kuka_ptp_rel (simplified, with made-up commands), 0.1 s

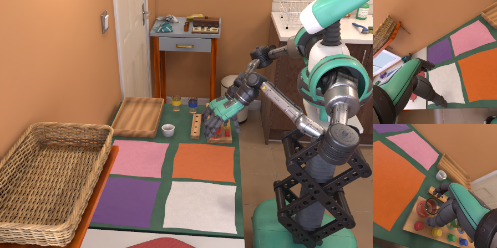R joints 62 36 -80 116 25 -84 79, 455 -37 864, 1 0 -100, 100 0 1, 69, tips 15 4 124, 24 89 125, 6 89 125, -10 40 66, -22 39 59. L joints 27 77 -11 135 55 -89 61, 426 305 1035, 0 0 -100, -95 -30 0, 96, tips 15 12 123, 21 -106 124, 4 -106 125, -13 -107 122, -28 -104 102. Torso joints 276. Base. Camera 437 1499 1782, 8 -85 -52, -99 -10 1

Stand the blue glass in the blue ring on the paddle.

R: PTP_REL {A1 0.82, A2 0.33, A3 1.14, A4 0.82, A5 1.43, A6 -1.07, A7 -0.70}
R: GRIP(69.8)
